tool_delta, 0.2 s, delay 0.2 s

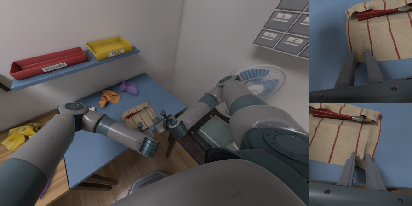R 5 632 388, -41 68 60, 82 0 57, 21. L -127 632 299, -41 70 59, 83 0 56, 22. Base. Head -23 49. Camera 650, 0 76 65, 100 0 0

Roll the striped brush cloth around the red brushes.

R499500501500499500496 L499500500500500500495 B500500500
